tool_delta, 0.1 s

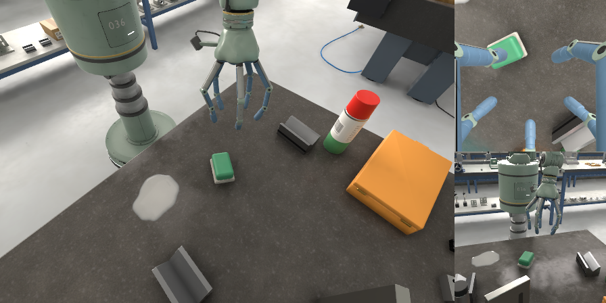R 44 404 417, 5 97 -23, 92 4 39, 95, tips 0 -55 192, 50 -16 191, 31 43 191, -31 43 191, -50 -16 191. Camera 550, 5 80 59, 100 -6 0

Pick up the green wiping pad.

R486485519500496507505t500499500i503499500m502503500r498503500l497499500
